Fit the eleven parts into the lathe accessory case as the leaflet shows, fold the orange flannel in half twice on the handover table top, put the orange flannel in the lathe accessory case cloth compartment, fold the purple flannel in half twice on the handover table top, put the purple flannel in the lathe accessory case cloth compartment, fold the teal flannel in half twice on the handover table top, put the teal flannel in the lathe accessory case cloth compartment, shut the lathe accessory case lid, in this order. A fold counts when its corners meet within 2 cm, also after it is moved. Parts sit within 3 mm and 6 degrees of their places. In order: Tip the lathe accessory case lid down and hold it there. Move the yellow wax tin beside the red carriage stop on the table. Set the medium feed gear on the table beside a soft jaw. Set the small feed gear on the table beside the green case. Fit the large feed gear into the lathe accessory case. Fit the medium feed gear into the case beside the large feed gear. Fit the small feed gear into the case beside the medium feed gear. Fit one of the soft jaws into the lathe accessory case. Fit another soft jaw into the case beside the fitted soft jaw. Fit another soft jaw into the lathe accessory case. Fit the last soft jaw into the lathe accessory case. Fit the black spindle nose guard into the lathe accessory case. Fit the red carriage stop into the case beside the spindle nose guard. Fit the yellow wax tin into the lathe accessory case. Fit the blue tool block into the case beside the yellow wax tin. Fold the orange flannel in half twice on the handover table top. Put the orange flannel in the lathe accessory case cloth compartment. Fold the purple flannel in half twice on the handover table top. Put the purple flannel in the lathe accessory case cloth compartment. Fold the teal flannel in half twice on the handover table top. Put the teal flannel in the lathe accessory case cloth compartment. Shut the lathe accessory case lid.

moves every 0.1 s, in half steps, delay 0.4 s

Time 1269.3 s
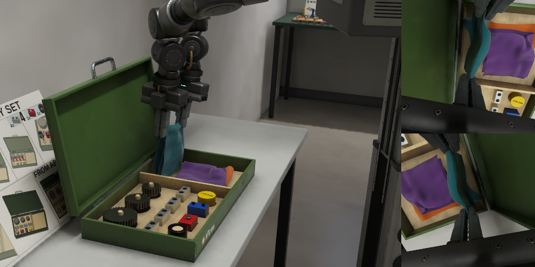C519 R494630633486599492411491544004e510531691 L482628608493600506589509456003e512529557

R507506496 L507506496
R509504497502500501500 L509504497
R510504495501500502500 L509504497501500502500e501498490
R510504495 L509504497e501498488
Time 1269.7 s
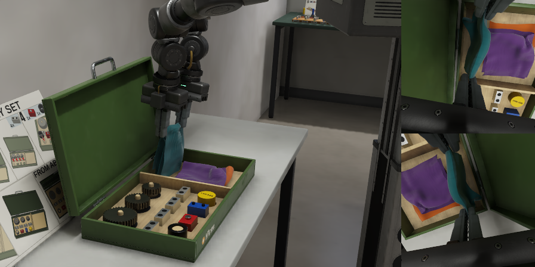C519 R495630633486599492411491544004e510531691 L483628608493600506589509456003e512529557

R510506495501500502500 L510504495501500502500e502502486
R510504495 L512506493e501504488
R507502496 Le500500492
hold
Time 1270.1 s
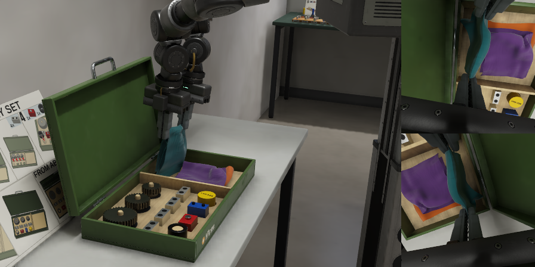C519 R496631632485599493411490544004e510532690 L484630607492600506589510456003e513530555

hold
hold
hold
hold
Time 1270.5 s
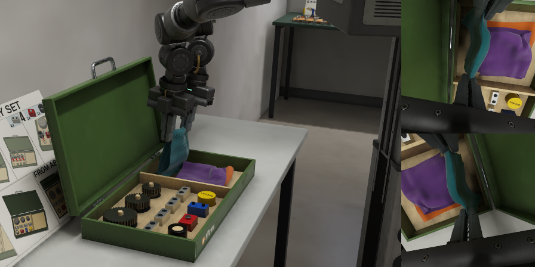C519 R498632631484599493411489544004e510533688 L486631606491599507589511456003e513530553

hold
hold
hold
R502496501 L502496501
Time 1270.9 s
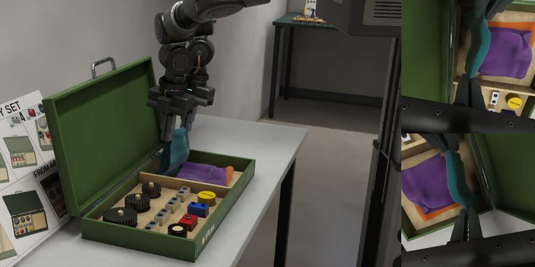C519 R498632631484599493411489544004e510533689 L486630606491599507589511456003e513530553

R502492499 L502492501
R502488499 L502488499
R502488499 L502488499
R502488499 L502488499
R502490499 L502490499
hold
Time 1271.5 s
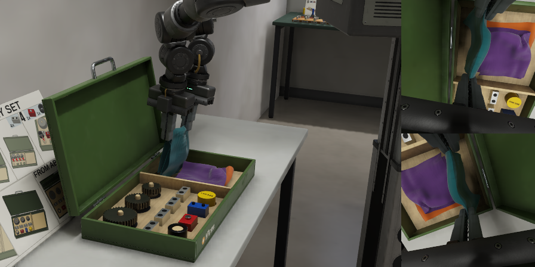C519 R498631631484599493411489544004e510532689 L486630606491599507589511456003e513529553

L500496500
hold
hold
hold
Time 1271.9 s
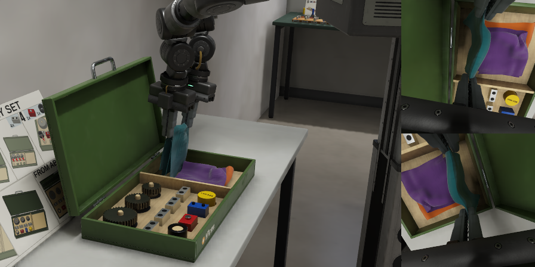C519 R499629631484599493411489544004e510531689 L487627606491599507589511456003e512528552

hold
hold
hold
hold
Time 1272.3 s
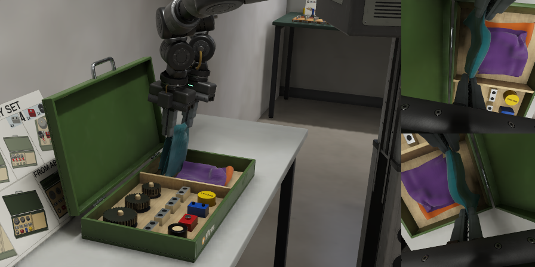C519 R499629631484599493411489544004e510531689 L487627606491599507589511456003e512528552

hold
R500498500
hold
hold
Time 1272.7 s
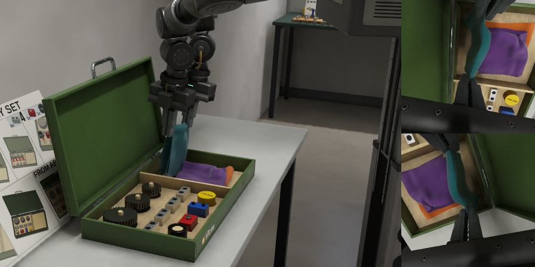C519 R499629631484599493411489544004e510531689 L487627606491599507589511456003e512528552

hold
R495500503 L495500503499500502500
R490500505 L488500505501500502500
R485498508499500502500 L485498508
R485498508501500502500 L487498509
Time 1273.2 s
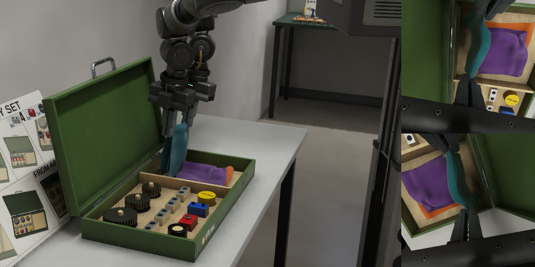C519 R499629631484599493411489544004e510531689 L487627606491599507589511456003e512528552

R485498508 L487498509
R488498507 L486498506499500502500
R488498507 L486498504
R488500505499500502500 L488500505501500502500
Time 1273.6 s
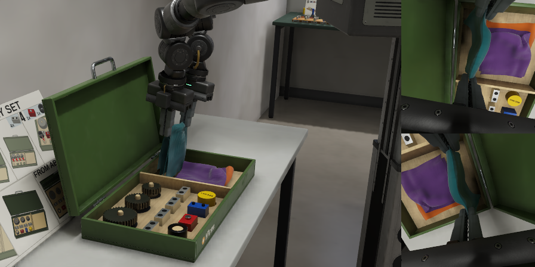C519 R497629631484599493411489544004e510530690 L485627606490599507589512456003e512528553

R493502504 L493502504
R495502503 L497502503
R498502501 L499502502
R500504500
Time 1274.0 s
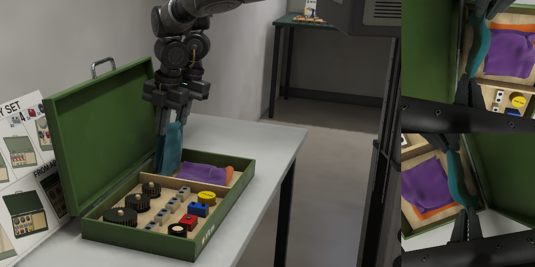C519 R494628633483598494411488544004e509530690 L482627608489599507589513456003e512528555

R502504501 L502504501
R502504499 L502504499
R504502499 L505504497
R507502498 L506500495
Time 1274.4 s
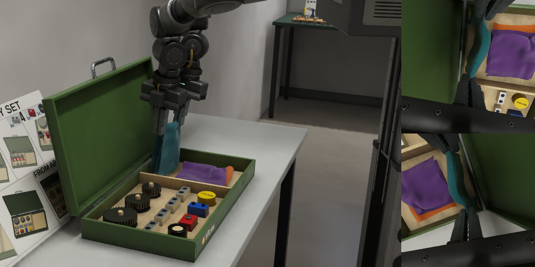C519 R493629633483598494411487544004e509530691 L481627609489599508589513456003e512528556

R510500495 L509500497
R513500491e499494489 L512500493
R515498492e499496489 L515500492
R517498492e500498487 L517498491
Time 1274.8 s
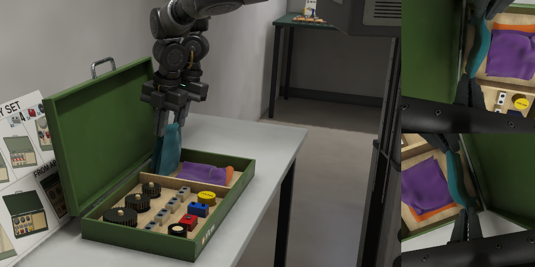C519 R493629633483598494411487544004e510531691 L481628608489599508589513456003e512529555

R517500491e500502492 L517500492
R517500492502500501500e501502490 L517500492
R517500492 L517500492
R517500492 L517498492
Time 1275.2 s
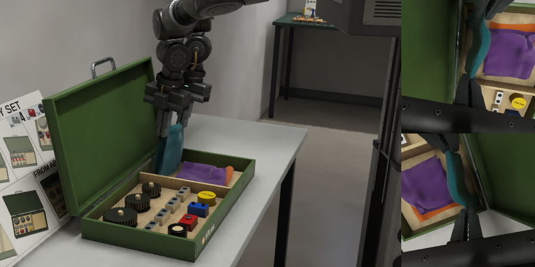C519 R495629632482598494411487544004e510530689 L484628607489599508589514456003e513529553

R517500491 L517500492
R517500492 L515500492
R510498495 L510500495
hold
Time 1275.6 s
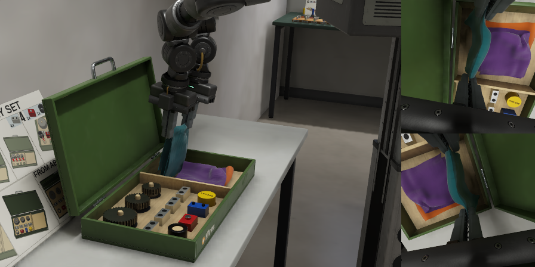C519 R499630631482598495411486544004e510531687 L487628606489599508589514456003e513529550

hold
hold
hold
hold
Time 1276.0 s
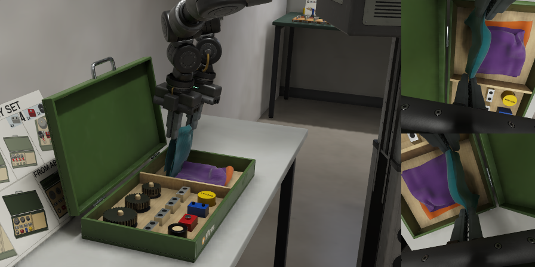C519 R502630629482598495411486544004e510531686 L490628604489599508589514456003e513529548

hold
hold
hold
hold
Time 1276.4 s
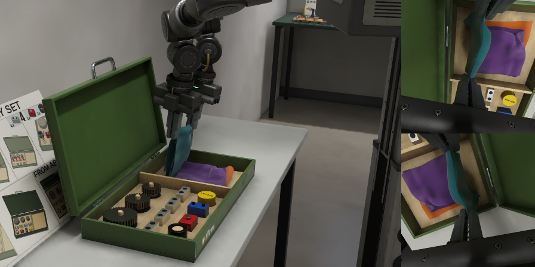C519 R502629629482598495411486544004e510531686 L490628604489599508589513456003e513529548

R495496503499500502500 L498496501501500502500
R491494503 L493494504
R486494504501498504500 L486494504501498502500
R484496506503498505500 L483496508501498504500
R481498509 L481496507503498505500
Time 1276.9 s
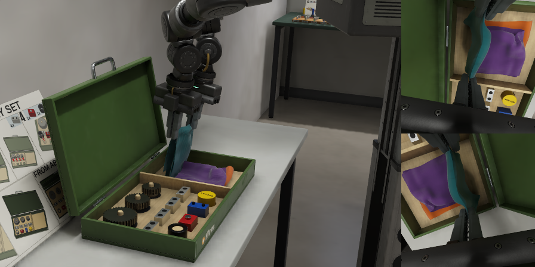C519 R502629629482598495411486544004e510531686 L490628604489599508589513456003e513529548

R481498509501498502500 L481498507503498505500
R478500510503498505500 L481500507503498505500
R479500508503498505500 L483500509503498505500
R479500508501498504500 L481498507
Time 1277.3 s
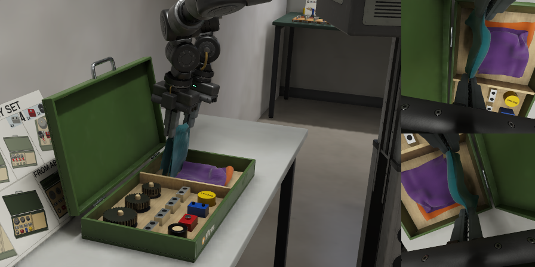C519 R500628630480598495411484543004e510530687 L488627605487599508589515457003e513529548

R481498509501498504500 L481498507501496504500
R481500509503496505500 L483500508
R483500508 L485502508501498504500
R488502505 L490502505
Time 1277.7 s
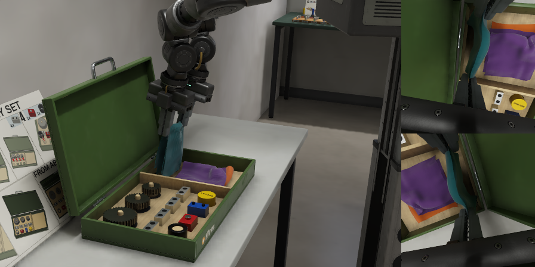C519 R495628632477597496411481542004e509530687 L484627606484598510589519458003e513529549

R493504504 L495504503
R498506501 L498506499502500501500
R500506500 L500506500
R502506501 L501506498e499500502
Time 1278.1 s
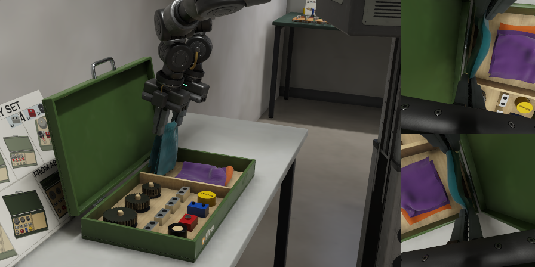C519 R491628633475597497411478540004e509529688 L480627608481598510589522460003e513529551

R502506499 L502506499e499498504
R504504499 L504504499
R507502498 L507502498
R512500495 L512500495500498500500
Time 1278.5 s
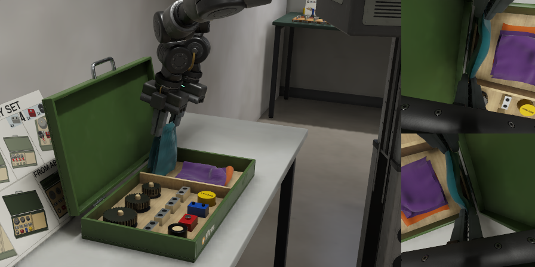C519 R490629634475597497411478540004e509530688 L479628608480597511589523460003e513530551

R514500494 L514500494
R517500492499498502500 L519500493
R519500493e498494491 L519500493
R519500493e499496489 L519498493
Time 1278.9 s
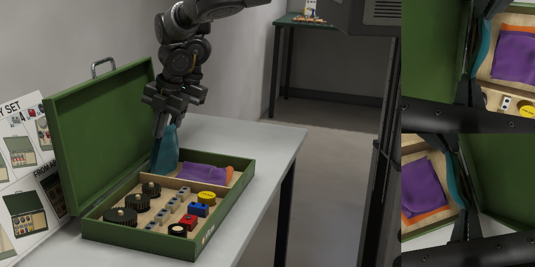C519 R491630634475597497411478540004e510531688 L480629608480597511589523460003e513530551

R517498492 L519498493500498500500
R519500493501498498500 L519500493
R519500493 L519500493
R518500495 L519500493
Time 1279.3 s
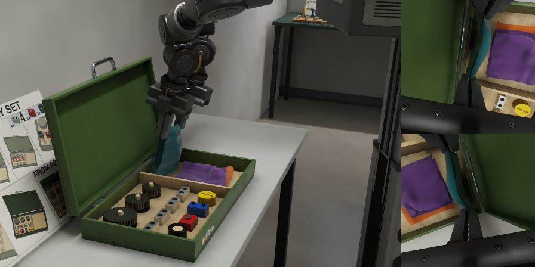C519 R493630633474597497411477539004e510531687 L483629607480597511589523461003e513530549

R516500494 L519500493
R512500495
hold
hold
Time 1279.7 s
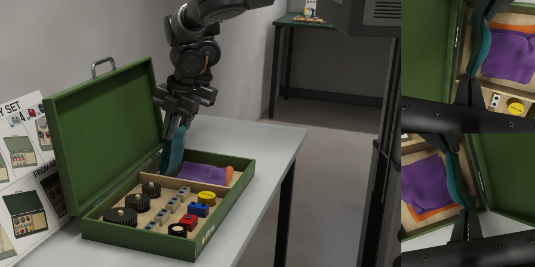C519 R497630631475597497410478538004e510531685 L487629605480597511590523462003e514531546

hold
hold
hold
hold
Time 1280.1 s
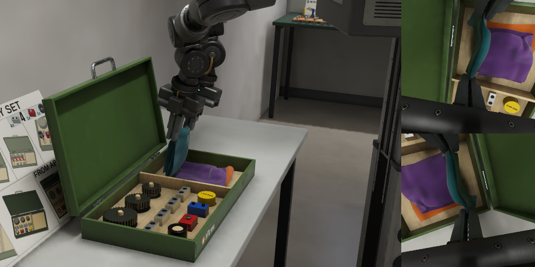C519 R500630630475597497410478538004e510531685 L490629604480597511590523462003e514531545

hold
hold
hold
hold
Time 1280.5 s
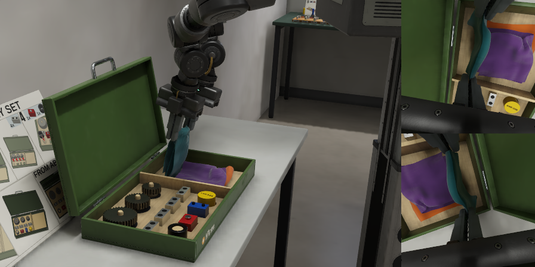C519 R500630630475597497410478538004e510531685 L489629605480597511590523462003e514531545

hold
hold
hold
R504502499 L504502499500498500500
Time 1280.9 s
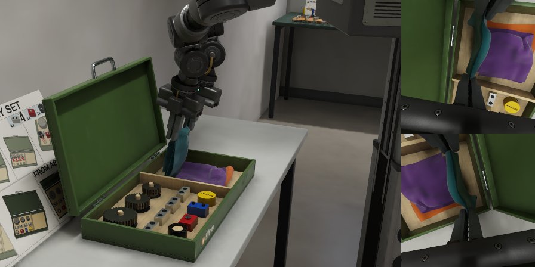C519 R500630630475597497410478538004e510531685 L489629604480597511590523462003e514531545

R507504498501498502500 L509504498
R509506497 L511506497
R509506497 L510506495501498502500
R509508498 L509508497
R507510498499498502500 L509510497
R507512498 L509512498499498502500
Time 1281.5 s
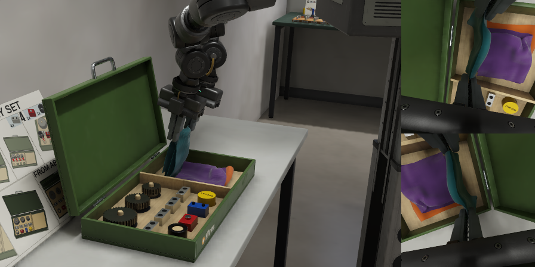C519 R501631630474596497410477537004e510532684 L490630604480597510590523462003e514531545

R507512498501498502500 L509512498
R507512498 L509512498501498502500
R507510498502498501500 L507510496
hold
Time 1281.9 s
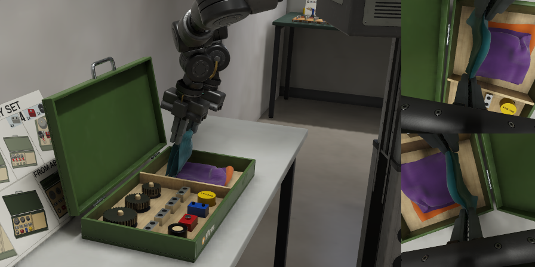C519 R502633629473596497410476537004e510533683 L492631603479597511590524463003e515533543

hold
L500500500
hold
hold
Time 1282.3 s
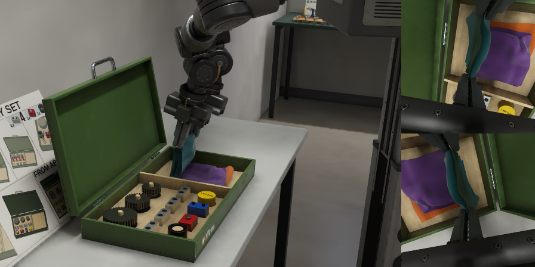C519 R503635629472596497410475535004e511535682 L494634603477597511590525465003e515535542

R498498499 L498498501
R496496501 L496496501
R493496502499500502500 L493496502
R493498504 L493496502
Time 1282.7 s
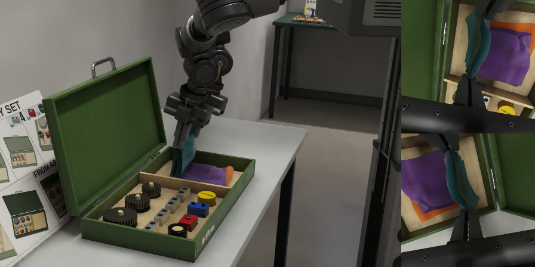C519 R503635629472596497410475535004e511535682 L494634603477597511590525465003e515535542

R493500504 L494498505
R493500502 L495500503501500502500
R498502501 L498504501
R500504500 L498506499
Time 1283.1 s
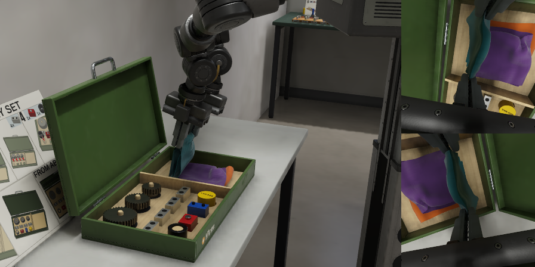C519 R502635629472596497410475535004e511535682 L493633603477597511590525465003e515535542

R502506501 L501506498
R502508499 L504506499500498500500
R505508497501498502500 L507508498
R507508496 L509510498
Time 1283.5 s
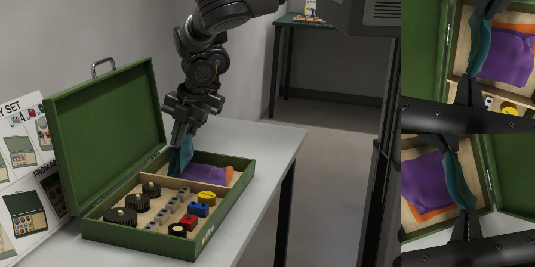C519 R501635630472596497410475535004e511535683 L492634604476596511590526465003e515535543

R509508497501498502500 L509510497501500502500
R511510497 L512508495503498503500
R511510497501498502500 L512508495e503502490
R509508497 L511508497501498502500
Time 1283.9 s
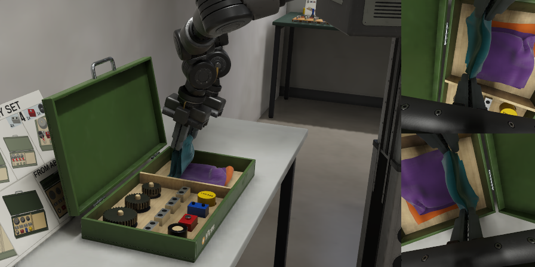C519 R502636629471596497410474535004e511536682 L493635603476597511590526466003e516536543

R507504498 L506506500
R502502501502500501500
hold
R500500500
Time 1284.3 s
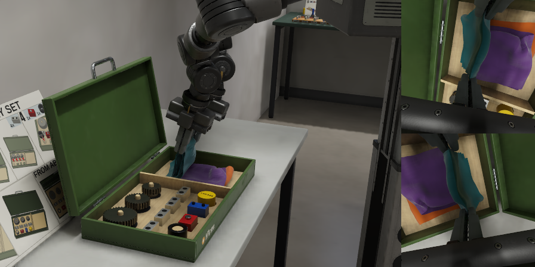C519 R504638629470595498410472534004e512538681 L495637602475596512590528467003e517538541

hold
R502500501 L502500501
R506504500502500501500 L507506498502500501500
R511508497503498503500 L514510496503498503500
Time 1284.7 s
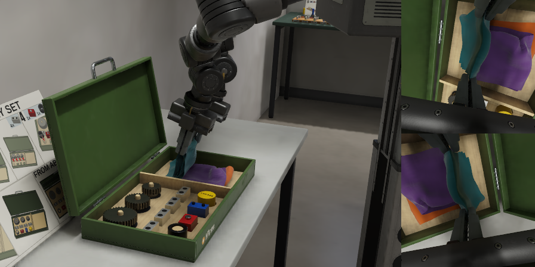C519 R504639629469595498410471533004e512539680 L495638602474596512590529467003e517538541

R514512494505496504500 L519514493505498504500
R514510494505496504500 L518514495505498504500
R514510494505498504500e505506474 L516514494505498504500
R516510496505498504500e505504474 L518514497505496504500
R515512498505498504500 L516514494505496504500
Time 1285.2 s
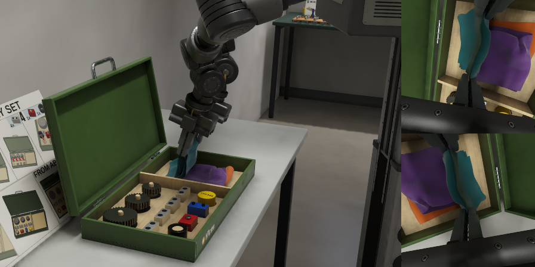C519 R506640628469595499410471533004e513540678 L497639602473596513590529468003e517539539

R513512498505498504500 L516514494505496504500
R514512496505496504500 L518516495505498504500
R514512494505496504500 L516516494505498506500
R514512496505498504500 L516516494505498504500
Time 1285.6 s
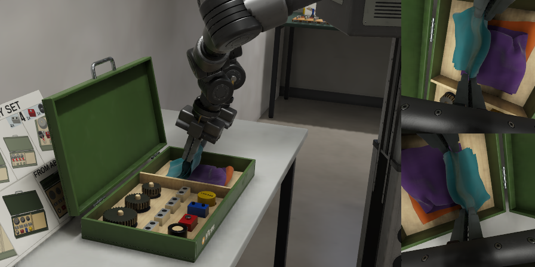C519 R509642627466594502410467529004e514541673 L500642601471594516590533471003e520543536

R514512496505498506500 L516516496505498504500
R513512498505498506500 L515514498505498504500
R513510498505498504500 L513514498505498506500
R511510497505498504500 L516514496507498504500
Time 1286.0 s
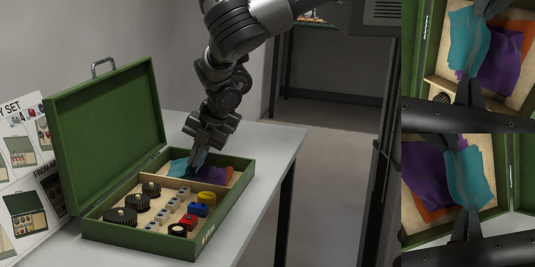C519 R511644627464593504410464527004e516544669 L503645600468593518589536473003e522546532

R512510495505498504500 L514514496507498504500
R514512496505496504500 L514516496505498504500
R512510495505498504500 L511514497505498506500
R506506500503498503500 L509508498
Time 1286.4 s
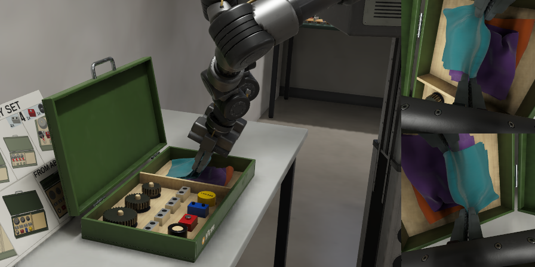C519 R514647626461592507411460524004e518547665 L507648599465591521589539476003e525550529

Le500500500
hold
hold
R500500500
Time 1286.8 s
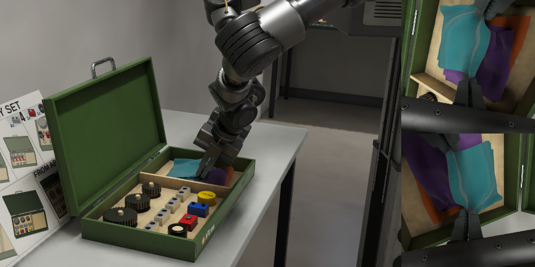C519 R516649625458590510412457521004e521549661 L509651598462589524588543479003e528553526

L500500500
hold
R502498499500500500508 L502498501500498500509
R504496499 L504496499
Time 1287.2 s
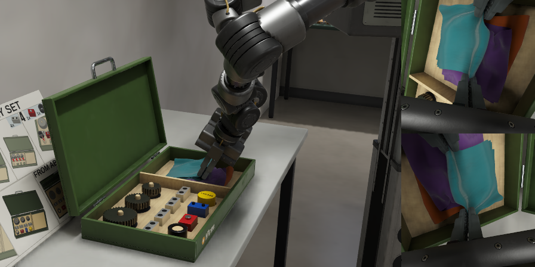C519 R517649625458590510412457520004e521550661 L510652598461589525588544479003e528553526

R506496500 L506496500
R506498500 L505498497
R507498498500500500506 L507498498500500500506
R507498498 L507498498
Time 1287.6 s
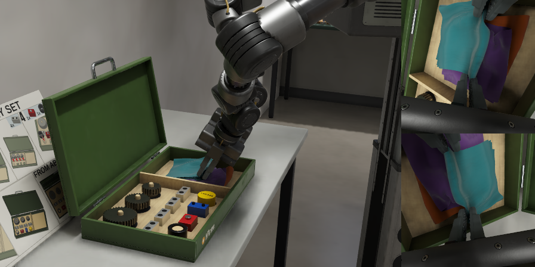C519 R517649625458590510412457520012e521550660 L510651598461589524588544480012e528553526

R507498498500502500507 L507496498501500498507
R507498498501502498500 L507496498
R509496498499500496507 L507496498499502496507
R507496498497500495500 L509498498497502495500
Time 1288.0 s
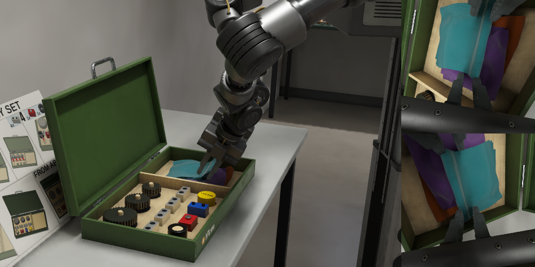C519 R518649624458590510412457520018e522550660 L511651598461589524588544480018e528553525

R507496498497500495506 L507496498497502495506
R507496498498502493500 L507496498498500493500
R507496498498502491500 L505496497498500491500
R504496499497502489500 L504496499497500489500
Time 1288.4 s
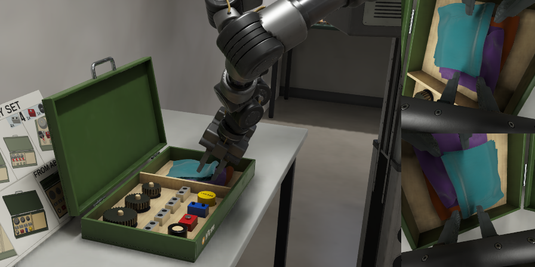C519 R520648624460591510411458521032e522550660 L513650597463590524589542479032e528553524

R502492499497500491500 L502492501497502491500
R502484501497500491500 L499482502497502491500
R499474502497500491500 L499474502497502491500
R495466503498502491500e481468515 L494466500497500491500
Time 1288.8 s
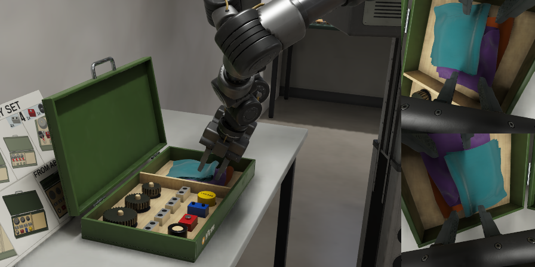C519 R521647623464593509410463522038e521549661 L514650597468592523590537478038e528552525

R489462503498502491500e480464517 L489462503497502491500
R482458505498502491500e479460523 L482456505497502491500
R477458508497502491500 L479458508497502491500
R476464510497500491500 L474464509497500491500
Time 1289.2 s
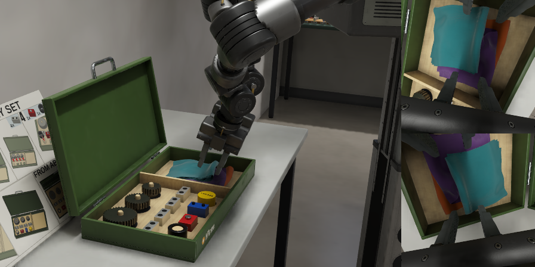C519 R521644624470595507408469523038e518546665 L514646597474594522592531477038e525548527

R482476505498500491500 L481476507498500491500
hold
hold
R502500499
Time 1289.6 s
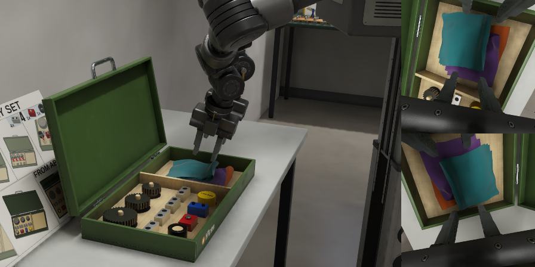C519 R517635625477597505406476525038e514539669 L510637598481596520594524475038e521541529

hold
R502496513498500499500 L495502503496508501500
R507490531496502499500 L486506506491520502500
R511484547494502500500 L479508508487528500497e484486541
